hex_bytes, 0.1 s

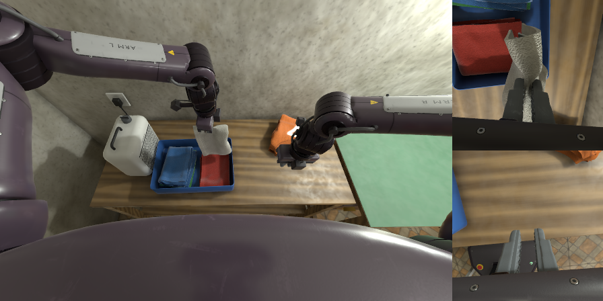R 213 546 258, 0 99 14, 100 0 -1, 16. L -62 508 385, 1 99 15, 10 -15 98, 8. Base. Head 0 60. Camera 758, 0 87 50, 100 0 0

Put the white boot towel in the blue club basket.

800800800800800800DBA81680E8377E37E881CF67800800800800800
